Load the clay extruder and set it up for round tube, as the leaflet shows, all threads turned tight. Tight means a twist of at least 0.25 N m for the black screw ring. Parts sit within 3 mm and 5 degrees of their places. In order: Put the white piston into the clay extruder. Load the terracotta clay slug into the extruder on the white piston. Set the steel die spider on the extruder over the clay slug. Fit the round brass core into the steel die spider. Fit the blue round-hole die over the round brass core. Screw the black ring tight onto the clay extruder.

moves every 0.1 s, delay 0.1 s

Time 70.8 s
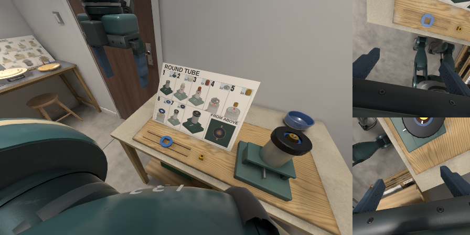C544 R591549276500600501565499576102e622499207 L467534322500600500589500455110e398492295

R500500500
hold
hold
hold
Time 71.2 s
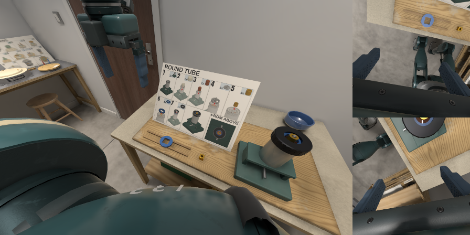C544 R591549276500600500565500576102e621499207 L467534322500600500589500455110e398492295

hold
hold
hold
hold
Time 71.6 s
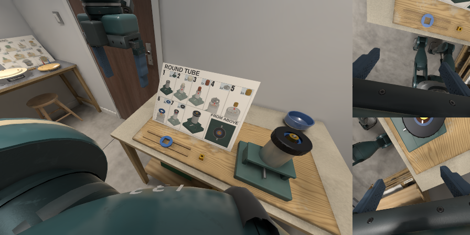C544 R591549276500600500565500576102e621499207 L467534322500600500589500455110e398492295

hold
hold
hold
hold
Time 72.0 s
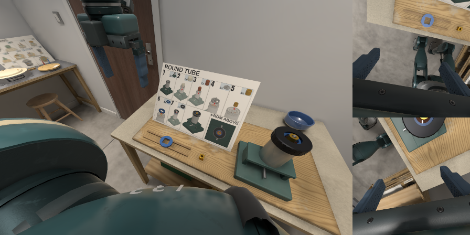C544 R591549276500600500565500576102e621499207 L467534322500600500589500455110e398492295

done
